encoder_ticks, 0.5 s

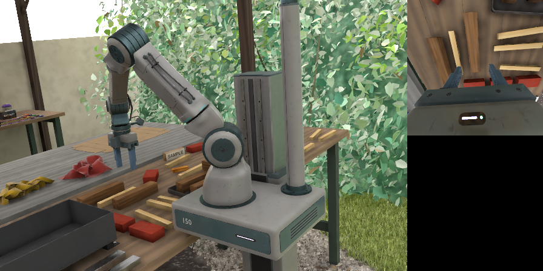R joints 55 35 -49 111 35 50 56, 42 -467 149, 1 0 -100, -3 100 0, 64. Torso joints 549. Base. Camera 952 686 585, -74 -63 -24, -63 77 -9
2673,2450,1492,3309,2448,2618,2687,64,549,0,0,2048

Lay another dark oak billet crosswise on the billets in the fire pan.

2738,2502,1542,3315,2501,2565,2625,64,549,0,0,2048
